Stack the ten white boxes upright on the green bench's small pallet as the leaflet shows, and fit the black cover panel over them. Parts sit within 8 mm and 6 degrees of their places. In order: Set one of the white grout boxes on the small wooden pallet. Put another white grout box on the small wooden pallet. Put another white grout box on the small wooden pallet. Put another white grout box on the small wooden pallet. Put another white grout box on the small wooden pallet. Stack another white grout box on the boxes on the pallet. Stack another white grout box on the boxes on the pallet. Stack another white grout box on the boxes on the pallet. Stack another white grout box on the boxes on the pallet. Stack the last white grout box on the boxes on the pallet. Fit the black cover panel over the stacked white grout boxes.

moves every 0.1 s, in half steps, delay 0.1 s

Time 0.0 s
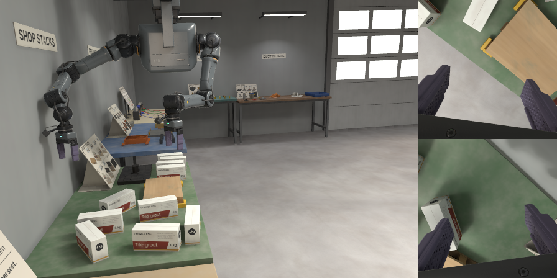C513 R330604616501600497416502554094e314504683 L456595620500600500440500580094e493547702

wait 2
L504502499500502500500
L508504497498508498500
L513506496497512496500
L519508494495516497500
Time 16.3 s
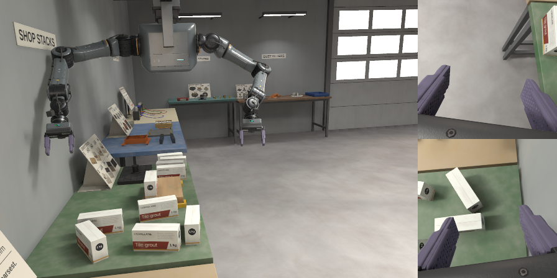C513 R343584568515579440403500475080e316484668 L551597624496579439400500506094e579512733

B500500501
B500500508
B500500521
B500500535
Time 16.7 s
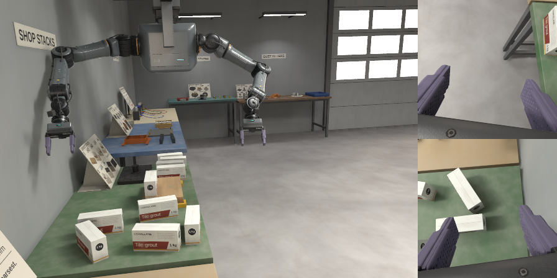C513 R346584566516579441404500473080e316484667 L553597626497579439400500504094e579512734

B500500548
B500500559
B500500566
B500500569
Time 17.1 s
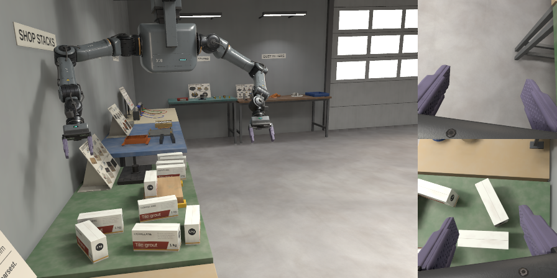C513 R374584553526579444409500458080e327484650 L569597645507579439401500489094e578512753

B500500570
B500500568
B500500562
B500500552
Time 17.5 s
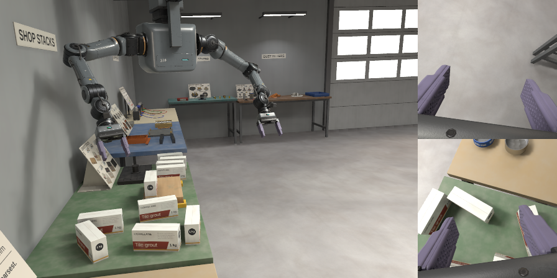C513 R414584542537579451420500440080e348484627 L585597673520579442405500468094e571512782

B500500541
B500500528
B500500513
hold
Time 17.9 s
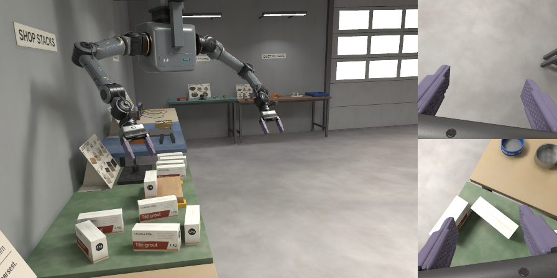C513 R436584540542579455427500431080e363484615 L591597690526579444410500457094e563512798

hold
hold
hold
hold
R500506500e500508500 L500508500e500508500
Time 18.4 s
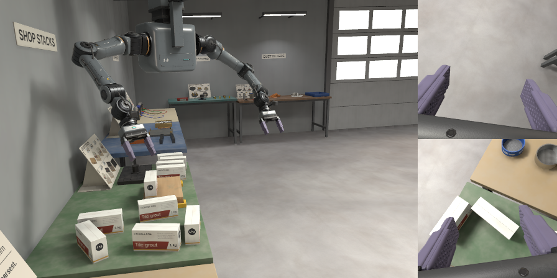C513 R436584540542579455427500432080e364484615 L591597690526579444410500457094e563512799

R500518500e500518500 L500518500e500518500
R498528500e500528500 L498528500e500528500
R500536500e500536500 L500536500e500536500
R500544500e502542500 L500544500e500542500
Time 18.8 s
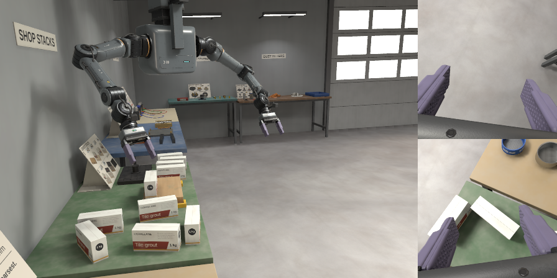C513 R436587540542579455427500431080e364487615 L591601690526579444410500457094e563516799

R500554500e506548499 L500552500e498548498
R500548500e502546500 L500548500e498546498
R502542500e500542500 L500544500e500542500
R502540500e500542500 L500540500e500540500
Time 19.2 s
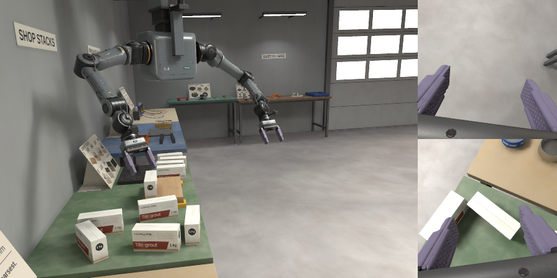C513 R436598540542579455427500432080e364497615 L591611690526579444410500457094e563526798

R502538500e500538500 L500538500e500538500
R500538500e500536500 L500538500e500538500
R500538500e500538500 L500538500e500538500
R500536500e498538500 L500536500e500536502
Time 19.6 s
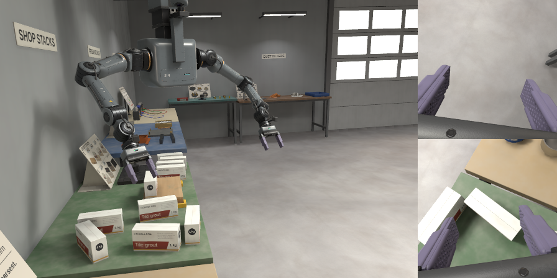C513 R436607540542579455427500432080e365506615 L591620690526579444410500457094e563535798

R500538500e500538500 L500538500e500538500
R500538500e500538500 L500538500e500538500
R500538500e500538500 L500538500e500538500
R500538500e500538500 L500538500e500538500
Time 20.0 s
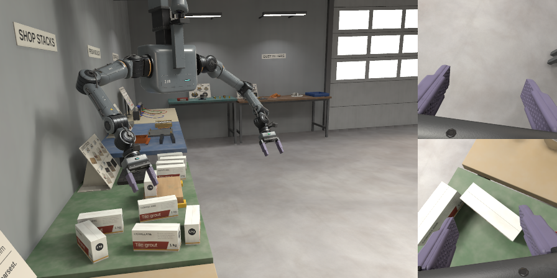C513 R436616540542579455427500431080e365515615 L591629690526579444410500457094e563544798

R500538500e500538500 L500538500e500538500
R500538500e500538500 L500538500e500538500
R500536500e498536500 L500536500e500538502
R500538500e498540500 L500538500e500540502
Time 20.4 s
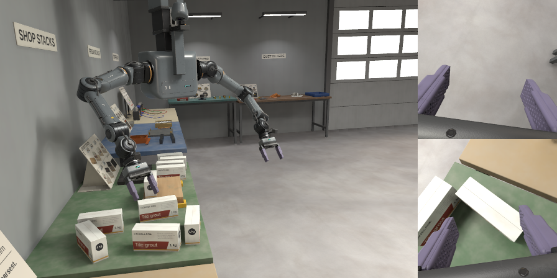C513 R436624540542579455427500432080e365524615 L591638690526579444410500457094e563552798

R500540500e498542500 L500540500e500540500
R500538500e498538500 L500538500e500538500
R500530500e496534501 L500530500e502534502
R500520500e494526501 L500520500e503526504
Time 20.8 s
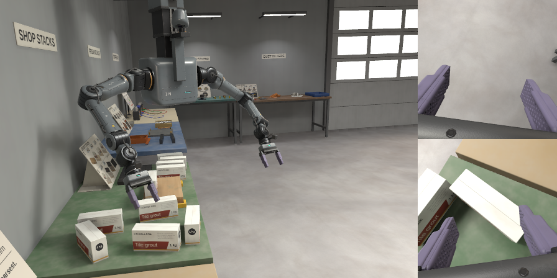C513 R436633540542579455427500432080e364532615 L591646690526579444410500457094e563561798

R500510500 L500510500
hold
hold
L500502500
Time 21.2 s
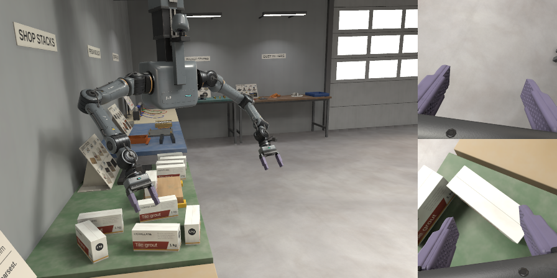C513 R436635540542579455427500432080e364536615 L591649690526579444410500457094e563564799

hold
hold
R489500498
R477500494
R459500487500502500500
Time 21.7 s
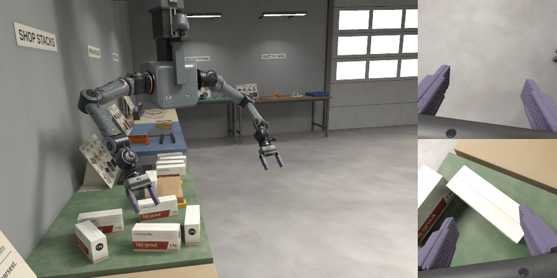C513 R435636540542579455427500431080e363536615 L591649690526579444410500457094e563564799

R446500483498502498500
R431500480498502498500
R419500478498502498500
R412500473497502496500
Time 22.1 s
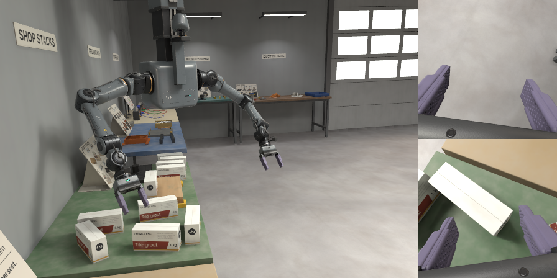C513 R423636537542578454426500433080e359535618 L591649690526579444410500457094e563564799

R410500474498502498500
R410500474498504498500
R410502474
R416508477498502498500
